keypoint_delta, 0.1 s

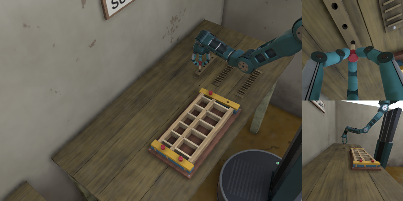R 196 1160 1240, 0 100 1, -7 1 -100, 15, tips 0 -14 152, 14 8 152, -15 8 152. Base. Camera 1260, -6 77 64, 100 7 0

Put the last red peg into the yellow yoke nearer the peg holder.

R500489500499501485501501514t500516492i479488487m521488487 B500500500
